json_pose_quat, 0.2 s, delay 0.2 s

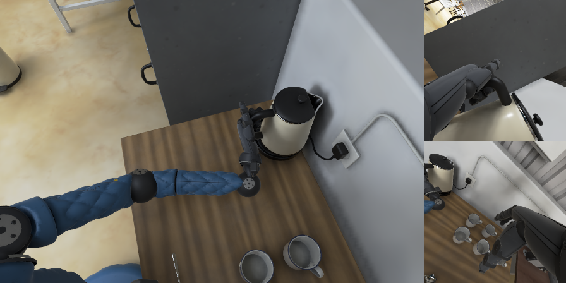R 511 3 386, 0 0 -100, 100 0 0, 96, tips 17 -13 122, 29 106 123, 6 107 125, -18 107 121. L 754 450 190, 84 45 30, 47 -88 -1, 0, tips 66 -96 79, 24 -39 76, 6 -39 63, -13 -38 74. Camera 487 56 874, 12 44 -89, 96 -28 -1
{"right": {"position": [0.511, 0.003, 0.386], "rotation": [0.000, -0.707, -0.707, 0.002], "gripper": 0.096, "thumb": [0.017, -0.013, 0.122], "index": [0.029, 0.106, 0.123], "middle": [0.006, 0.107, 0.125], "ring": [-0.018, 0.107, 0.121]}, "left": {"position": [0.754, 0.450, 0.190], "rotation": [0.201, -0.574, -0.140, -0.781], "gripper": 0.000, "thumb": [0.066, -0.096, 0.079], "index": [0.024, -0.039, 0.076], "middle": [0.006, -0.039, 0.063], "ring": [-0.013, -0.038, 0.074]}}

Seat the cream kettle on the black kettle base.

{"right": {"position": [0.510, 0.002, 0.386], "rotation": [0.000, -0.707, -0.707, 0.001]}, "left": {"position": [0.752, 0.456, 0.196], "rotation": [0.199, -0.564, -0.144, -0.788], "thumb": [0.067, -0.096, 0.079], "index": [0.024, -0.043, 0.074], "middle": [0.006, -0.043, 0.066], "ring": [-0.013, -0.037, 0.073]}}
